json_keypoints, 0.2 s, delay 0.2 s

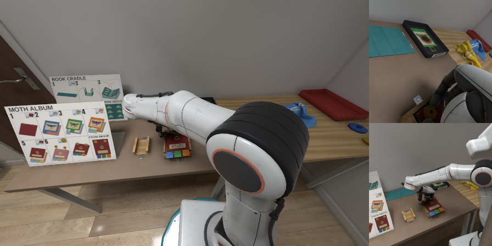R 477 270 56, -1 0 -100, 58 -81 -1, 13, tips 24 42 155, 25 90 156, 9 63 90, -14 58 80, -31 59 72. Base. Camera 22 162 594, 71 4 -70, 6 -100 0
{"arm": {"points": [477.4, 269.7, 175.8, 467.0, 283.6, 55.9, 486.5, 256.5, 55.7], "thumb": [23.8, 41.9, 154.6], "index": [24.6, 90.4, 156.0], "middle": [9.2, 62.8, 89.8], "ring": [-14.2, 58.3, 80.0], "little": [-31.2, 59.3, 72.3]}, "base": [0.0, 0.0, 0.000]}

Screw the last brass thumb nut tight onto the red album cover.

{"arm": {"points": [477.3, 268.1, 177.4, 462.9, 271.2, 57.3, 493.1, 265.8, 57.5], "thumb": [24.9, 44.9, 154.1], "index": [24.7, 89.6, 155.6], "middle": [9.2, 61.5, 104.8], "ring": [-14.1, 57.0, 93.0], "little": [-30.2, 55.5, 84.2]}, "base": [0.0, 0.1, 0.000]}
